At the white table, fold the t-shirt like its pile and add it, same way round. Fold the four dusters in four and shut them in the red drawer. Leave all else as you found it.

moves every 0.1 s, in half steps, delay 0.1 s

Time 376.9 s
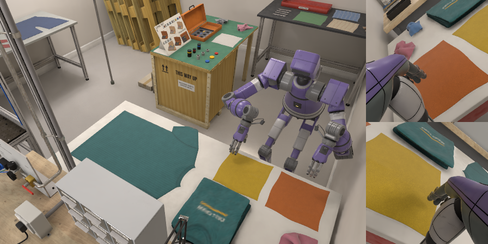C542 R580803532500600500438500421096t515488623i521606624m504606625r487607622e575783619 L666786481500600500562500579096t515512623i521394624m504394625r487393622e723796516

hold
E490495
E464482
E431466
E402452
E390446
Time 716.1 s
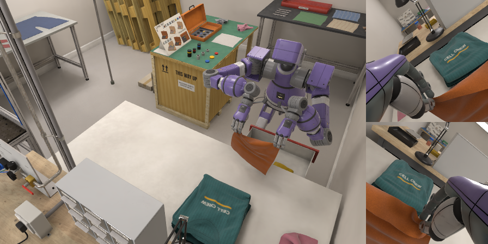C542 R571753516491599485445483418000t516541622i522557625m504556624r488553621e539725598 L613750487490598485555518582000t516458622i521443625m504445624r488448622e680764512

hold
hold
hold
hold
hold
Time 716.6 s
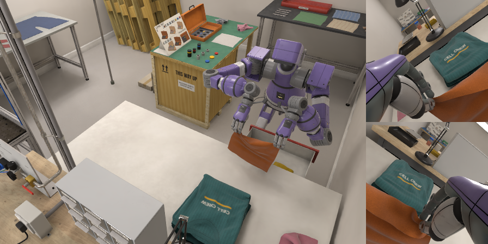C542 R571753516491599486445483418000t516541622i522557625m504556624r488553621e539725598 L613750487490598485555517582000t516458622i521443625m504445624r488448622e680764512

hold
hold
hold
hold
hold
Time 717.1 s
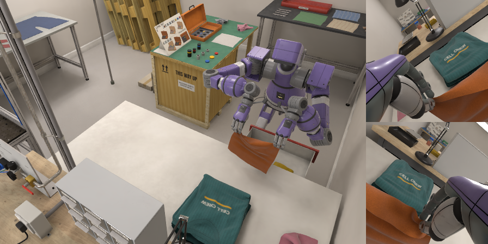C542 R571753516491599486445483418000t516541622i522557625m504556624r488553621e539725598 L613750487490598485555517582000t516458622i521443625m504445624r488448622e680764512

hold
hold
hold
hold
hold
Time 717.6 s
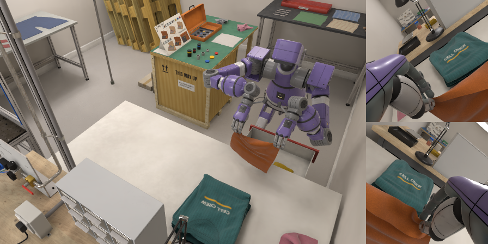C542 R571753516491599486445483418000t516541622i522557625m504556624r488553621e539725598 L613750487490598485555517582000t516458622i521443625m504445624r488448622e680764512

hold
hold
hold
hold
hold
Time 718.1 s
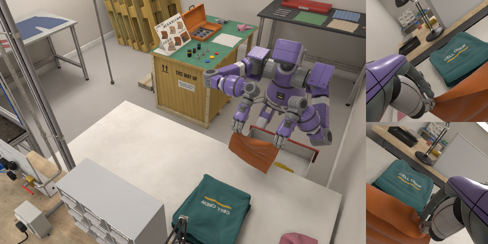C542 R571753516491599486445483418000t516541622i522557625m504556624r488553621e539725598 L613750487490598485555517582000t516458622i521443625m504445624r488448622e680764512

hold
hold
hold
hold
hold
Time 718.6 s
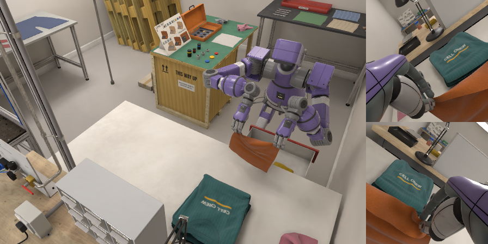C542 R571753516491599486445483418000t516541622i522557625m504556624r488553621e539725598 L613750487490598485555517582000t516458622i521443625m504445624r488448622e680764512

R506508508 L505500509e508498498
R512520514498500501500 L510502515e519498497
R510530510 L509508513e521498498
R503536501502500499500 L501516502502500499500e517500498
R488540482507502496500 L488528482505500497500e506502499
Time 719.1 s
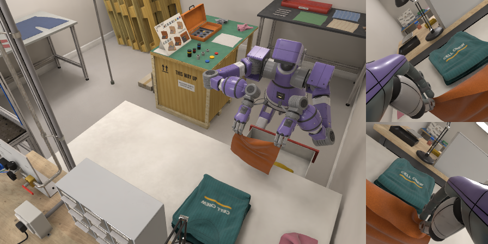C542 R573757518490598485445482418000t516541622i522557625m504556624r488553621e538727598 L615751490490598485555518582000t516458622i521443625m504445624r488448622e683763512

R476542463511500494500 L476538463511500494500
R472542456510500493500 L472542456511500494500
R473542458508500494500 L473540458509500495500
R475540461507500496500 L475540461506500494500
R475540461505500497500r500499500e511508483 L472542461506500494500
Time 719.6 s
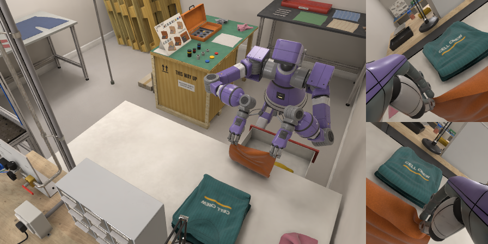C542 R566770507496600494444493417000t516541622i522557625m504556624r488553621e541732594 L608763479496600494555507583000t516458622i521443625m504445624r488448622e681764512

R474542460504500495500 L472542461505500497500
R474542460504500495500 L474544460505500497500
R475544461505500497500 L475544461505500497500
R475542461505500497500 L475544461505500497500
R476544463503500496500 L477544462504500498500
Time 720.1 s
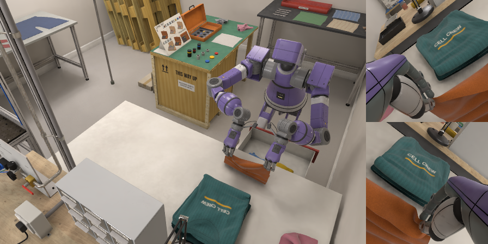C542 R560780498499600500444499417000t516541623i522556625m504556624r488552621e544735590 L602774470500600500556500583000t516458622i521443625m504445624r488448622e677763512

R476544463503500496500t501512496 L476546463502500499500
R476546463 L476546463502500499500
R477544465502500499500 L477546465502500499500
R479546468i499490496m500496498 L479550468
R482546471500500500500 L480552472500500500500i499509497
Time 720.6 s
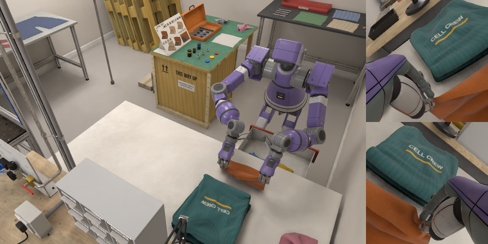C542 R553794488502600503444504417000t516542623i522557625m504556625r488552621e552741581 L595787460502600503556496583000t516458622i521443625m504445624r488448622e670762513

R485546476e523512479 L484556475
R488542482 L488556482
R493538490496500502500 L495556491496500502500
R500532500495500503500 L500550500495500503500
R505522504495500503500 L503540505495500503500
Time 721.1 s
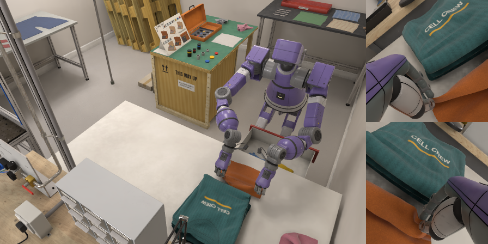C542 R551805484501600502444502417000t516542623i521557625m504556625r488552621e556745578 L592802456501600502556498583000t516458622i521443625m504445624r488448622e667765516

R506514506496500502500 L504528507
L502516504
L500504500498500501500
L500500500
R498500501
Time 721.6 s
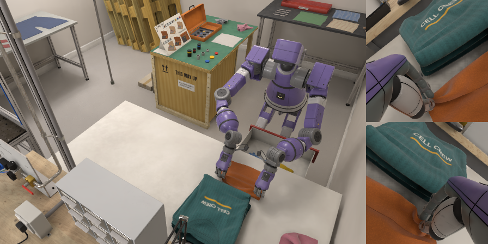C542 R551807484500600500444500417000t516542623i521557625m504556625r488552621e556746579 L592806457500600500556500583000t516458622i521443625m504445624r488448622e669768517

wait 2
Rm500496499
Rt500505498i499495498m500500499r499504500 Lt500496498i500504498m500499500r500496500
Rt499495500i499503499m500505500r500509500 Lt499506501i500497500m500494501r500491500
Rt499488501i500507500m500508500 Lt499512502i500493500m500491501r500489500
Rt499487502i500508501m500507501r500510500 Lt499514502i500492501m500492501r500491500
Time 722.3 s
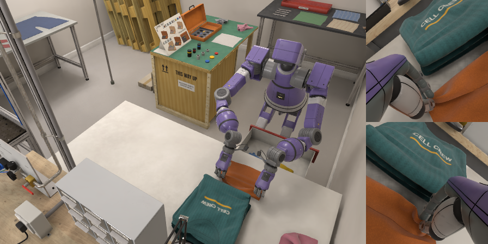C542 R551807485500600500444500417004t516540623i521558624m504559624r487558621e556746579 L593806457500600500556500583004t516460623i521442625m504441624r488442622e669768517

Rr500506500 Lt500509501
Ri500502500 Lt500503500
Rt500499500
R500498500t500499500i500501500m500501500r500501500 L500498500t500501500i500499500r500499500
R500488500 L500488500
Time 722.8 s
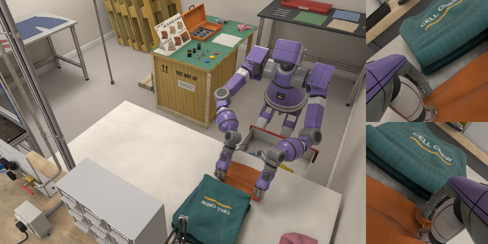C542 R551807485500600500444500417021t515529624i521565625m504565625r488565621e556746579 L593806457500600500556500583021t515471624i521435625m504435625r487435622e669768517

R499474498t500497500i500503500m500503500r500503500 L499476498t500503500i500498500m500497500r500497500
R499462498t500498500i500502500 L499464498i500498500
R500460500t500498500i500502500r500503500 L500460500i500498500r500497500
R503466505m500501500 L503468505t500501500r500499500
R506480515500498500500 L508480514500498500500i500499500
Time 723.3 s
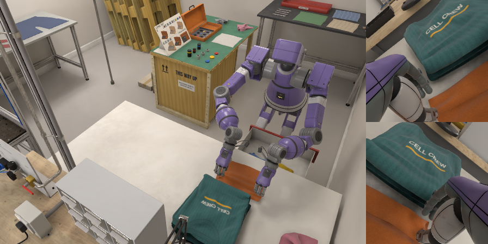C542 R551798485500600500444500417027t515526624i521568625m504568625r488569621e554743580 L593798457500600500556500583027t515474624i521432625m504432625r487431622e669766516

R511488528 L517488532
R517490541500498500500e472494533 L523492547502496499500
R521494552e467494540 L528494557
R521496557500496500500 L532496560500498500500
R522500554 L530500556500498500500
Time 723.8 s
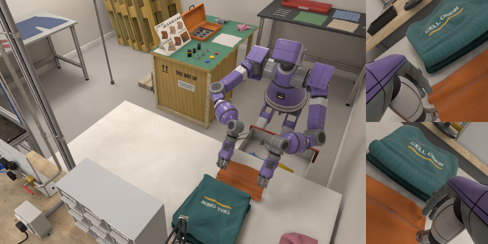C542 R556796496500600499446499416028t515526624i521568625m504568625r488569621e546742590 L599796469500600500554500584027t515474624i521432625m504432625r487431622e678772519

R522500549502496499500 L528500553502496499500
R520510546 L527510551
R517520545502498499500 L528520548502498499500
R519528544502498499500 L526528545500498500500
R517534541500496500500 L524534541500498500500
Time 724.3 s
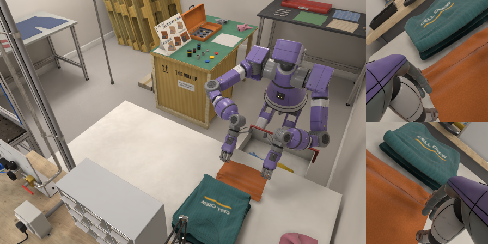C542 R561798508500600500448500415028t515526624i521568626m504568625r488569621e542744597 L606798481500600500552500586027t515474624i521432625m504432625r487431622e685778523

R515540533e495512521 L519540535502498499500
R510542522502498499500 L513542525502496499500
R507542512502498499500 L508544514
R504544507 L504542507
R502534504 L504534503
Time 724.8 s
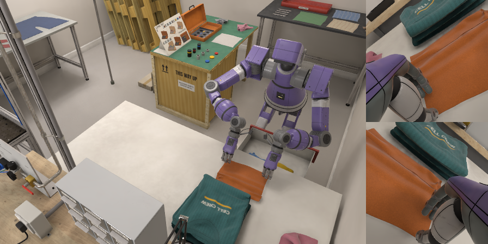C542 R564810514500600500450500413028t515526624i521568626m504568625r488569621e542749603 L610810488500600500550500587027t515474624i521432625m504432625r487431622e692784530

R501526502 L503526501
L500514500
R501510502
Ri500501500
hold
Rt501500500i501500500r500497500 Lr500502500
R500510500t501505499i500497500m500499500r500494500 Lt500496500i500502500m500501500r500506500
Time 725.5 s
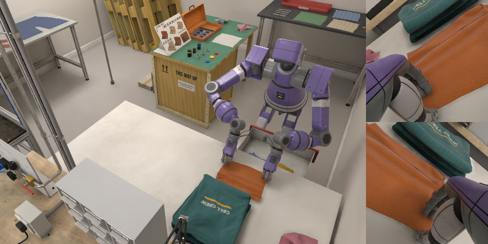C542 R564812514500600500450500413027t515526624i521568625m504568625r488569621e542751603 L610812488499600499550501587027t515474624i521432625m504432625r487431622e693785531

Rt501509498i500495499m500498500r500494500 L500510500t501490498i500505499m500502500
Rt501514496i500493498m500497499 Lt501483496i500509498m500504499
Rt501510498r500498500 Lt501486496m500504499r500502500
Rt500494502i500503501m500502501r500502500 Lt499507502i500496501m500498501r500498500
R501506502t499491503r500501500 Lt499508503i500496502m500498502r500501500
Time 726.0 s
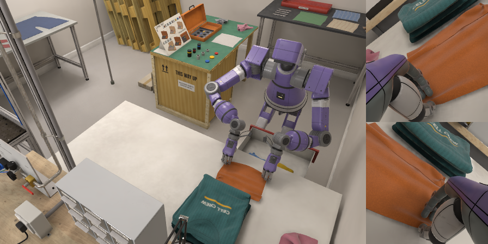C542 R564813514500600499450499413010t516538622i521562624m504565623r488563621e542751603 L610813488499600499550501587007t516460621i521440623m504437624r487437622e692785531

Rt500499500i500500501m500500501r500499500 L500508500t500502501i500499501m500499501r500502500
Rt501509498i500495499m500498500r500497500 Lt501493498i500503500m500502500
Lt501495499i500502500r500503500
R500508500t501510497i500494498m500497499r500498500 Lt500495499i500502500
Rt500506498m500497500r500498500 L501508502
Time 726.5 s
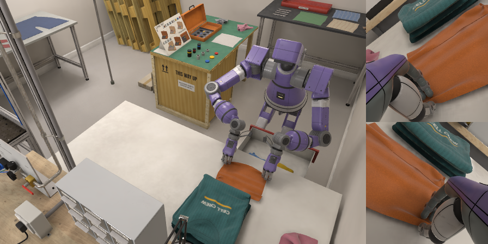C542 R564813514500600499450499413006t516541622i521559624m504563623r488561621e542751603 L610812488499600499550501587008t516462622i521440624m504438624r487440622e692785531

R500506500t500505498i500496499 Lt500492498i500504499m500503500r500501500
L500508500i500505499r500501500
R500506500t500505498m500499500r500499500 Lt501493498i500505499m500503500r500502500
R500506500i500496499m500499500r500499500 Lt501493498i500505499m500503500r500502500
Rt500506498 L500508500r500502500
R500506500r500499500 Lt501492497i500506498m500503499r500502500
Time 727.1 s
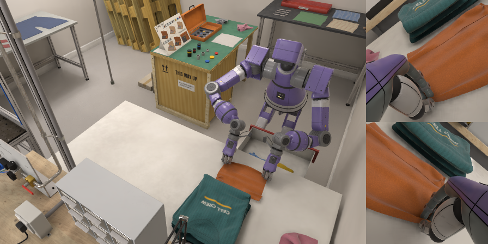C542 R564813514500600499450500413001t517543621i521558623m504560623r488559621e543751603 L610812488499600500550501587000t516457622i521443624m504441624r487444622e692785531

R499506498i499496499m500499500 L500508500
Ri499495499m500498500r500499500 L499508498
hold
Rt500507498r500499500
hold
R497506499m500499500 L499508498
Rt500508497i500494498m500498500r500499500
hold
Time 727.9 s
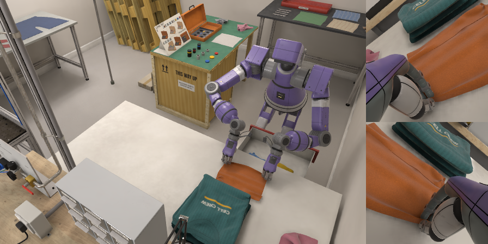C542 R563813513500600499450500413001t516543622i520557624m504559623r488557621e543751602 L610812487499600500550501587000t516457622i521443624m504442624r487444622e692785531

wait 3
R500498500 L500500500
R500490500 L500492500
R499484498 L499484498
R500480500r500499500 L499478498
R500480500 L500480500
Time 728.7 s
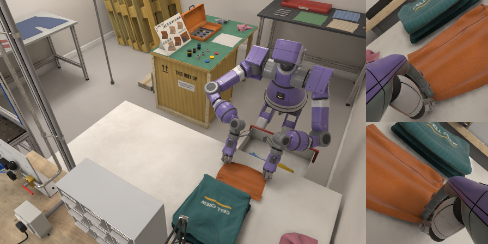C542 R563811513500600500450500413000t516543622i521558624m504558624r488556621e542750602 L610811487500600500550500587000t516457622i521443624m504442624r487444622e691784530

R500480500 L500480500
R500478500 L499478498
R500472500498502501500 L499474498498502501500
R501462502496502502500e493480499 L500464500496502502500
R504450503496502502500t500508497e489474501 L502450499496502502500
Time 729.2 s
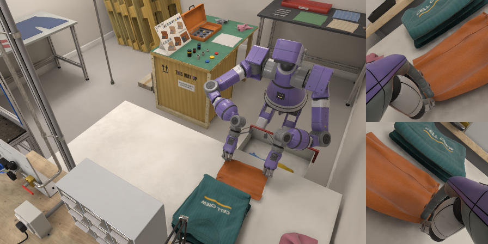C542 R563805513500600499450499413000t516543622i521558624m504558624r488555621e541748602 L610805487500600500550501587000t516457622i521443624m504442624r487444622e690783528

R505444504496502502500e490474503 L501442497496502502500
R505440504495502503500i500493498 L501438497495502503500
R505436504496502505500 L501436502495502503500
R506436506496502505500m500498500 L502436504495502503500
R506438511495502503500t500509497 L503436505495502503500e495478478
